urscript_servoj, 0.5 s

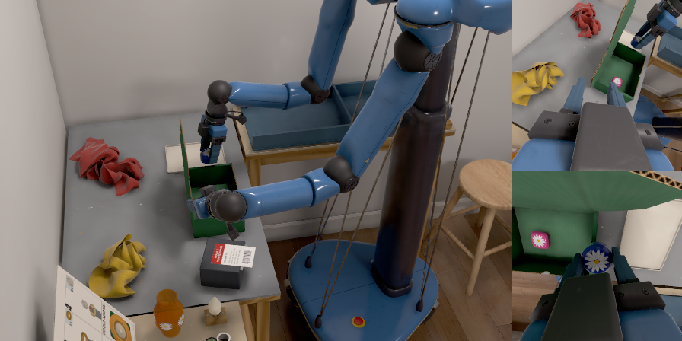R joints -1 5 103 1 -95 -6, 507 -201 123, 21 3 -98, 13 -99 0, 55. L joints 9 25 76 55 -95 -79, 616 118 226, 16 -80 -57, -98 -20 1, 44. Torso joints 738. Base. Camera 899 1428 1446, -25 -73 -64, -95 32 0
servoj([-0.0248, 0.0810, 1.7902, 0.0206, -1.6609, -0.1057]) # right
rq_move(106) # right
servoj([0.1624, 0.4423, 1.3215, 0.9636, -1.6556, -1.3859]) # left
rq_move(136) # left
set_torso([0.738])
set_base([0.000, 0.000, 0.0000])

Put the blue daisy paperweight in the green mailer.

servoj([-0.2018, 0.1132, 1.6416, 0.0192, -1.5424, -0.0868]) # right
rq_move(133) # right
servoj([0.1617, 0.4421, 1.3218, 0.9637, -1.6553, -1.3850]) # left
set_base([0.000, 0.000, 0.0005])
